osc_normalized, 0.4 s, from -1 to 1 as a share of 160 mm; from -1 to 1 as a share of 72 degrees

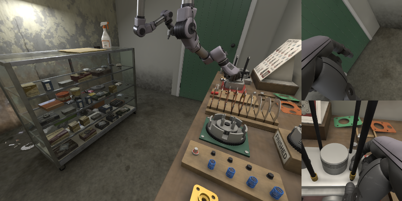R 402 -373 867, 43 11 -89, 10 -99 -7, 12, tips 15 26 108, 22 63 109, 5 43 73, -11 40 65, -27 37 59. L 430 315 1120, 0 0 -100, -100 0 0, 71, tips 15 12 123, 26 -104 124, 5 -44 75, -11 -40 66, -27 -38 60. Base. Camera -556 -788 1143, 49 74 -46, 84 -54 1

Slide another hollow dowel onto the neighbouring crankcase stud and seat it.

[-0.003, 0.003, 0.054, 0.000, 0.000, 0.000, 0.80, -0.005, 0.003, 0.006, -0.002, 0.017, 0.007, 0.000, 0.000, 0.018, 0.000, 0.000, 0.016, 0.000, 0.000, 0.010, 0.000, 0.000, 0.000, 0.000, 0.000, 0.000, -0.49, 0.000, 0.000, 0.000, 0.000, 0.000, 0.000, 0.000, 0.000, 0.000, 0.000, 0.000, 0.000, 0.000, 0.000, 0.000, 0.000, 0.000, 0.000]
